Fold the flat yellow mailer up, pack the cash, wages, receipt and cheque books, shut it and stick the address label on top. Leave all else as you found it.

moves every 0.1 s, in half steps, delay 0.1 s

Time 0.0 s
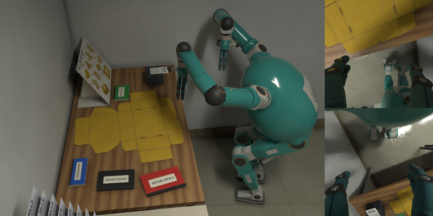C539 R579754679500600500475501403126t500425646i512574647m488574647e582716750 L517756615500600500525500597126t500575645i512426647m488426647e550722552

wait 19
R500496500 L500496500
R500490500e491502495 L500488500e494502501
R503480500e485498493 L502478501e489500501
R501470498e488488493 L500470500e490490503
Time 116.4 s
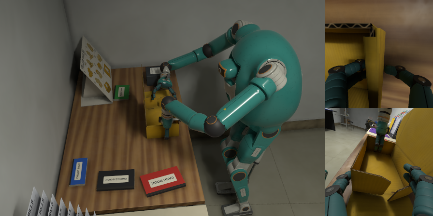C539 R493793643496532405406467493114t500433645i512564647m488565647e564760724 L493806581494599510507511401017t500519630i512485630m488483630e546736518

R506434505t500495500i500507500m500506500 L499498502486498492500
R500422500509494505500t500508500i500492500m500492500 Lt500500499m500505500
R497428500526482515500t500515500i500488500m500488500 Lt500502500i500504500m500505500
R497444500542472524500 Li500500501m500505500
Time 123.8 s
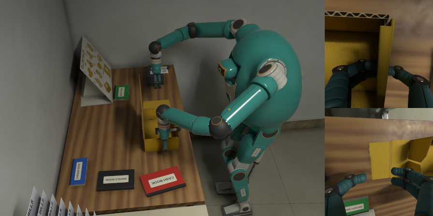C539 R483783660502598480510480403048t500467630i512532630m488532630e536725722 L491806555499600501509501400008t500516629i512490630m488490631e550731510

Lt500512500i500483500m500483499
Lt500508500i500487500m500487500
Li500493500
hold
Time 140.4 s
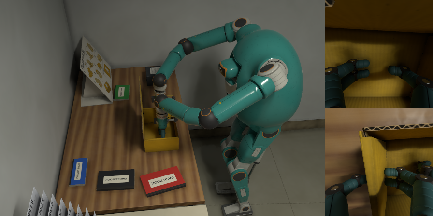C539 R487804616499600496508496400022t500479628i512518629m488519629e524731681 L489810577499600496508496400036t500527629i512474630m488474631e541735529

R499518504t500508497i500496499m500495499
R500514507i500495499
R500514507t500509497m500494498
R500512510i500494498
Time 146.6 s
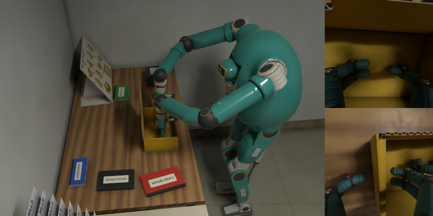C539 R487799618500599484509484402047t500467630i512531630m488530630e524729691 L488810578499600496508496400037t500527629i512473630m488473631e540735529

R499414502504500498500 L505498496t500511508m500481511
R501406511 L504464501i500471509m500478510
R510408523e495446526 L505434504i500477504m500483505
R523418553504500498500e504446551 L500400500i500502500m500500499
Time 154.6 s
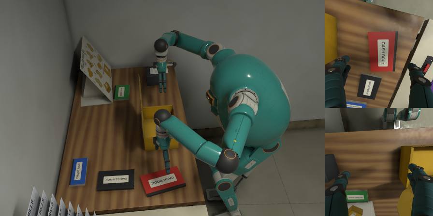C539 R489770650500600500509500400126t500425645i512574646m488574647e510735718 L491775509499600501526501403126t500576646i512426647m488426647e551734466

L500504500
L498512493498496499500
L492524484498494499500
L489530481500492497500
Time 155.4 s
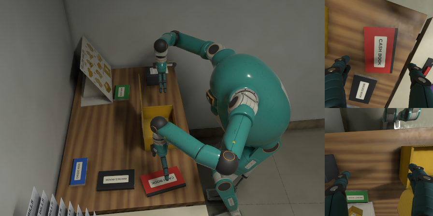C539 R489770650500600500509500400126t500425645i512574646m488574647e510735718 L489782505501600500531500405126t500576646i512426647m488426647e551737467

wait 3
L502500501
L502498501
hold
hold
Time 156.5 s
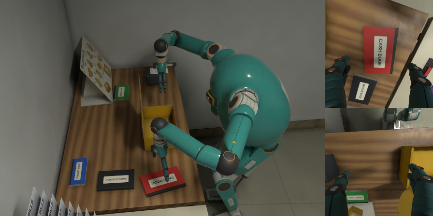C539 R489770650500600500509500400126t500425645i512574646m488574647e510735718 L489786505501600500531500405126t500576646i512426647m488426647e551738466

L504586498500500503500
L503584500
L500568500
L500550500
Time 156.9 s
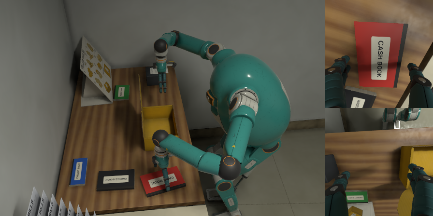C539 R490770650500600500509500400126t500425645i512574646m488574647e510735718 L489803504500600500531500405126t500576646i512426647m488426647e554745466

L500534500
hold
L500504500
L500504500t500495500i500504500m500504500
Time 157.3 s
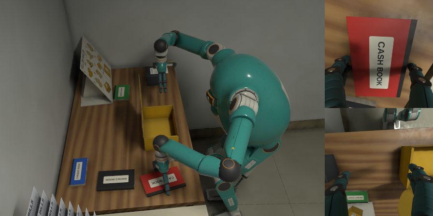C539 R490770650500600500509500400126t500425645i512574646m488574647e510735718 L489807504500600500531500405126t500576646i512426647m488426647e554747467

Lt500487500i500512500m500512500
hold
Lt500491503i500505502m500505502
Lt500479505i500515504m500515504
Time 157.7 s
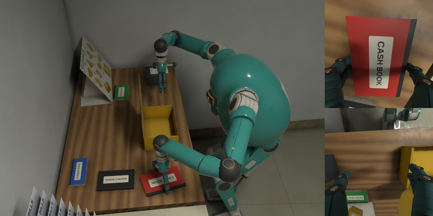C539 R490770650500600500509500400126t500425645i512574646m488574647e510735718 L489807504499600500531500405117t500568645i512434646m488434646e554747467

Lt500464504i500527504m500527504
Lt500460502i500532503m500532503
Lt500460500i500532502m500532502
hold
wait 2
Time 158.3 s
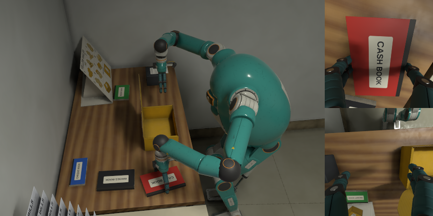C539 R490770650500600500509500400126t500425645i512574646m488574647e510735718 L489806504499600500531500405113t500566646i512435648m488435648e554747467

hold
L500490500
L501472498
L498442499
L502420501
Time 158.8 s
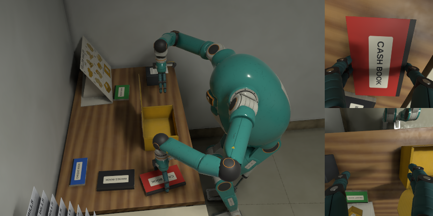C539 R489770650500600500509500400126t500425645i512574646m488574647e510735718 L489801504500600500531500405113t500566646i512435648m488435648e554744466

L503402510500494500500
L505396519500484500500
L511418541500466500500e473474509
L517448563500448497500e466476512
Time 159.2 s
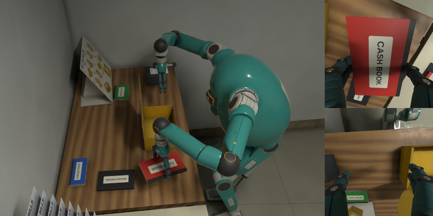C539 R489770650500600500509500400126t500425645i512574646m488574647e510735718 L491780509499600500544500410113t500566646i512435648m488435648e551736467

L518476575501440498500e463490515
L518488579500438500500e458494518
L514494587500438500500e449496524
L511496597500438500500e432496536
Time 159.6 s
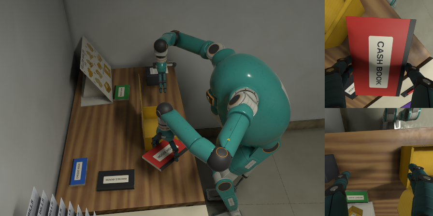C539 R490770650500600500509500400126t500425645i512574646m488574647e510735718 L494777527500600500579500439113t500566646i512435648m488435648e541734471

L501496607500444500500e419496549
L492498615503450500500e410494565
L484496619502456501500e409484576
L481500617500462500500e413488584
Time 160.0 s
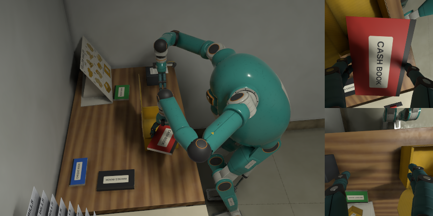C539 R489770650500600500509500400126t500425645i512574646m488574647e510735718 L493777548500600500595500469113t500566646i512435648m488435648e527733480

L477498616502466501500e421498590
L477502619503468500500e428492596
L478502617502468501500e439480599
L479508610502470501500e450488598
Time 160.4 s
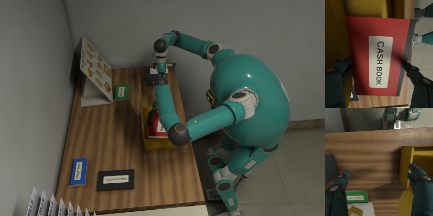C539 R489770650500600500509500400126t500425645i512574646m488574647e510735718 L488777574500600500600500494113t500566646i512435648m488435648e509732500

L486538577502478501500
L491570541502488501500
L496588515
L500590503
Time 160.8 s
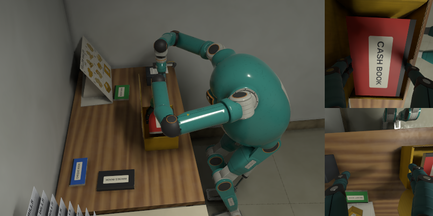C539 R489770650500600500509500400126t500425645i512574646m488574647e510735718 L485790588500600500600500509113t500566646i512435648m488436648e502737516

L502576501
L500558500
L500540500
L500528500t500470503i500524503m500524503
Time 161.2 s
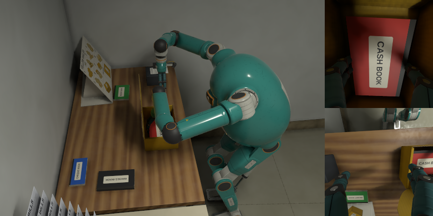C539 R489770650500600500509500400126t500425645i512574646m488574647e510735718 L485803588500600500600500508113t500566646i512435648m488436648e502744516

L501514498t500490502i500508502m500508502
L500502500t500501500i500499500m500499500
Lt500502500i500498500m500498500
Lt500503500i500497500m500497500
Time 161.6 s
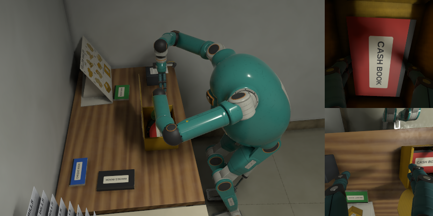C539 R489770650500600500509500400126t500425645i512574646m488574647e510735718 L486806588500600500600501508117t500568646i512434647m488434647e503746516

Lt500503500i500496500m500496500
Lt500505500i500495500m500495500
Li500497500m500496500
Lt500504499m500499499
hold
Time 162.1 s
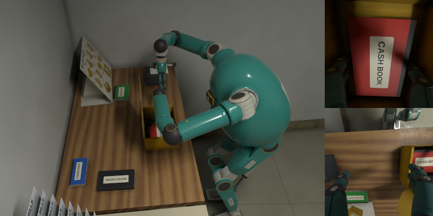C539 R489770650500600500509500400126t500425645i512574646m488574647e510735718 L485806588499600500600501508126t500573646i512428647m488428647e503746516

Li500500499m500500499
Lt500503499
Lm500499500
Lt500502499i500499500
L500498500
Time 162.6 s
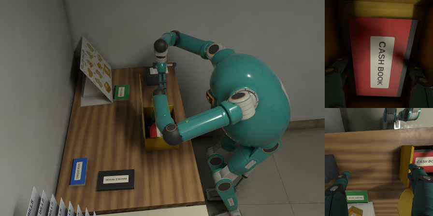C539 R489770650500600500509500400126t500425645i512574646m488574647e510735718 L485806588499600500600501508126t500574646i512428646m488427646e503746516

L500484500
L500464500
L501436498t500501499e494458498
L502414497t500501500i500499500m500499500
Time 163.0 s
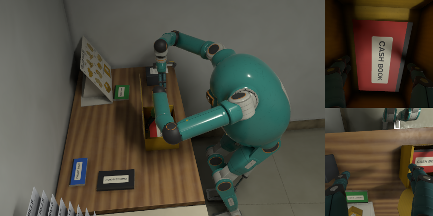C539 R489770650500600500509500400126t500425645i512574646m488574647e510735718 L486798588499600500600501508126t500574645i512427647m488427647e502741516

L500400493500504500500
L505404481498510499500m500499500
L514434443498530499500
L520468405498550499500
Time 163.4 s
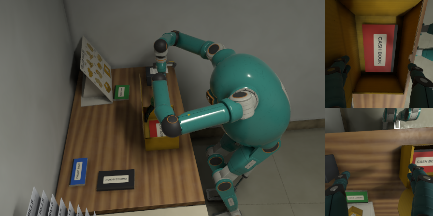C539 R489770650500600500509500400126t500425645i512574646m488574647e510735718 L487779583499600500600501497126t500576645i512426647m488426646e503731511

L525490383500560497500
L526496381500564497500
L527500382500564500500e581484401
L529500384498564499500
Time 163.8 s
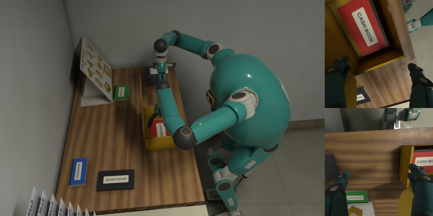C539 R489770650500600500509500400126t500425645i512574646m488574647e510735718 L493778557499600500588501453126t500576645i512426647m488426646e519729488

L527498382498564499500
L526498381498564499500
L526498384501564498500
L526498384500566497500
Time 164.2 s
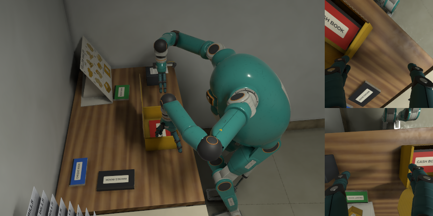C539 R489770650500600500509500400126t500425645i512574646m488574647e510735718 L499777531500600501556501417126t500576645i512426647m488426646e542723470

L522498383498564499500
L509500386500562500500
L469502408500554500500
L423504439500540500500
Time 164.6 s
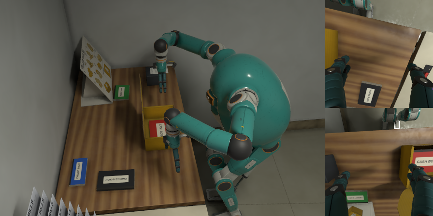C539 R490770650500600500509500400126t500425645i512574646m488574647e510735718 L499777508499600501515501401126t500576645i512426647m488426646e561715465

L392508473498524499500e422542516
L382510500
L376508513
L375508518
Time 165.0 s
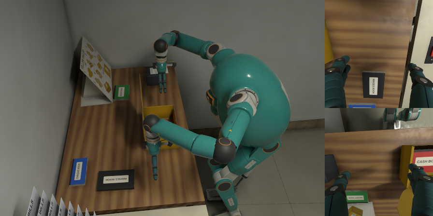C539 R489770650500600500509500400126t500425645i512574646m488574647e510735718 L478778504501600501505501400126t500576645i512426647m488426646e547722468

L375508518
L377508516
L385508515
L397506516
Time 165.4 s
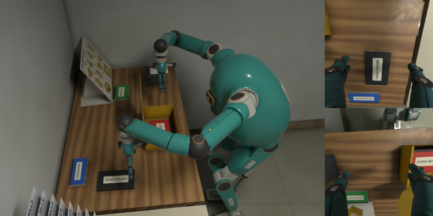C539 R489770650500600500509500400126t500425645i512574646m488574647e510735718 L449781507501600501505501400126t500576645i512426647m488426646e520731486

L422504513498500503500
L447502510
L474500508
hold
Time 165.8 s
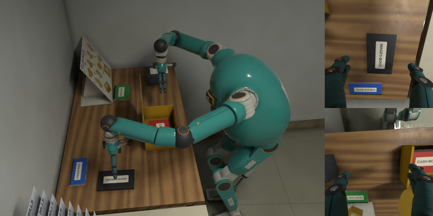C539 R489770650500600500509500400126t500425645i512574646m488574647e510735718 L438782508501600500505500400126t500576645i512426647m488426646e511731498

hold
hold
hold
hold
L497518498e499502502
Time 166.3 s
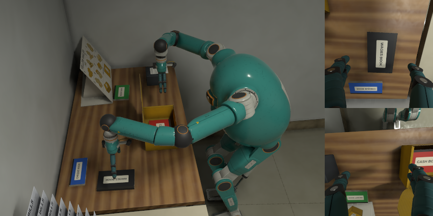C539 R489770650500600500509500400126t500425645i512574646m488574647e510735718 L437781509500600500505500400126t500576645i512426647m488426646e511731498

L495540494e498512503
L493568492e499528504
L493588490
L496586492502500501500
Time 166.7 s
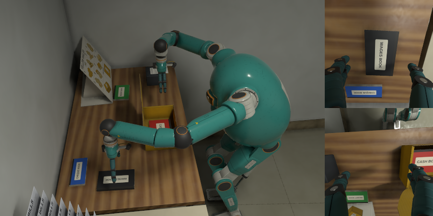C539 R490770650500600500509500400126t500425645i512574646m488574647e510735718 L436792507500600500505500400126t500576645i512426647m488426646e510737499

L497568498
L498550499
L500534500500500500500
L500516500
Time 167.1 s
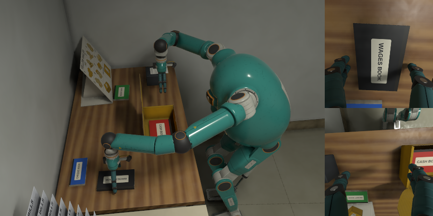C539 R489770650500600500509500400126t500425645i512574646m488574647e510735718 L436805506500600500505500400126t500576645i512426647m488426646e510742500

hold
R500500500 L500502500
Lt500495500i500504500m500505500
Lt500487500i500512500m500512500
Lt500487501i500512500m500512500
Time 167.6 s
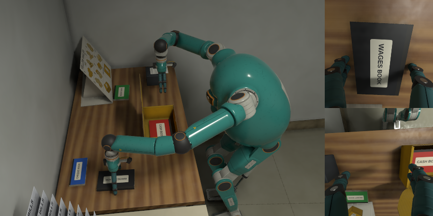C539 R490770650500600500509500400126t500425645i512574646m488574647e510735718 L436807506500600500505500400126t500574645i512428647m488428647e510743500

Lt500487501i500512500m500512500
Lt500490501i500505500m500505500
Lt500491500i500505500m500501500
Lt500497502i500505501m500506501
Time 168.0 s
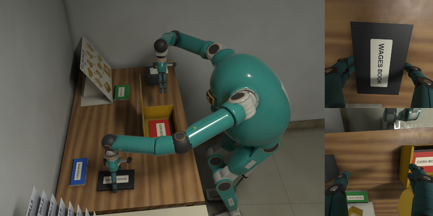C539 R490770650500600500509500400126t500425645i512574646m488574647e510735718 L436807506500600500505500400108t500564645i512439646m488440646e510743500

Lt500483504i500518502m500518502
Lt500468503i500529501m500530501
Lt500461501i500531500m500532500
Lt500460498i500533498m500534498
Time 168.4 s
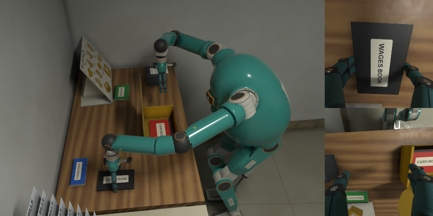C539 R490770650500600500509500400126t500425645i512574646m488574647e510735718 L436807506500600500505500400103t500563646i512442647m488442647e510743500

Lt500459498
hold
Lt500460498i500532499
Lt500462499i500530499m500531499
Lt500465500i500528500m500529500
Lt500468501i500526500m500527500
Lt500470501i500525500m500525500
Lt500471501i500524500m500524500
Lt500472501i500523500m500523500
Lt500473501
Li500522500
hold
L501502498
L501488498t500474502i500521501m500521501
Re502488501 L500468497t500475502
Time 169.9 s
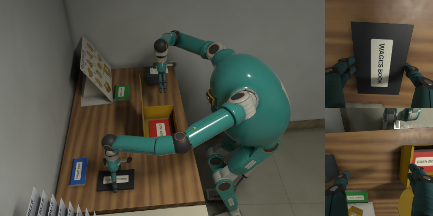C539 R489770650500600500509500400126t500425645i512574646m488574647e510735718 L436806506500600500505500400104t500563646i512442646m488442647e510742500

L498442499i500520501
Re503482502 L502422501
L510404500
Re503482502 L523396500e515448474
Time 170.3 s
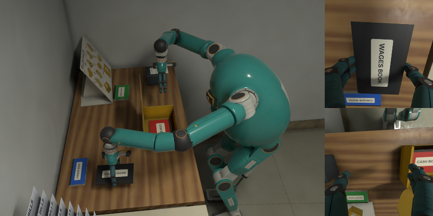C539 R489770650500600500509500400126t500425645i512574646m488574647e510732719 L436793506500600501505501400104t500564646i512442646m488442647e510738499

L554418499e539460446
Re503484502 L586452500e563478425
L608480500e578488418
L619490503
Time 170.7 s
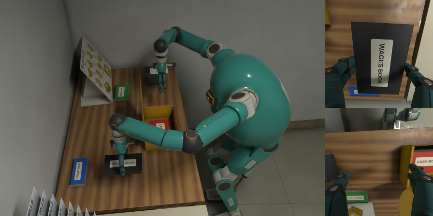C539 R489770650500600500509500400126t500425645i512574646m488574647e511729719 L453778506499600500505500400104t500564646i512442646m488442647e523729483

L622496505
L622498505500500497500
L622498503
L620498504
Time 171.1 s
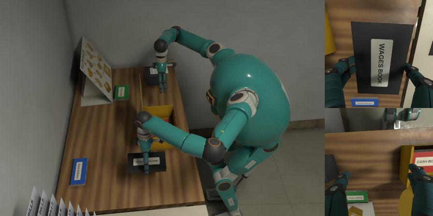C539 R489770650500600500509500400126t500425645i512574646m488574647e511729720 L479777508499600499505499400104t500564646i512442646m488442647e543724470

L620498514501494498500
L611498530501484498500
L576498558501466498500e522480497
L535500590501448498500e460512510
